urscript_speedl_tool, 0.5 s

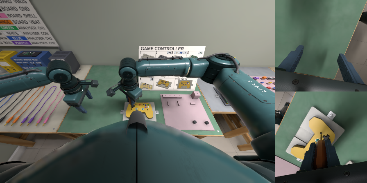R -36 412 261, -1 100 -1, -73 0 68, 19. L -258 408 243, 0 100 0, -1 0 -100, 74. Base. Head 0 52. Camera 535, 0 78 62, 100 0 0

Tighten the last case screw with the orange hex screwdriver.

speedl(in_tool([0.000, 0.000, 0.000, 0.03, -0.01, -2.19]), a=5) # right
rq_move(255) # right
speedl(in_tool([0.000, 0.000, 0.000, 0.00, 0.00, 0.00]), a=5) # left
rq_move(83) # left
set_base([0.000, 0.000, 0.000])
set_head([0.00, 0.00])
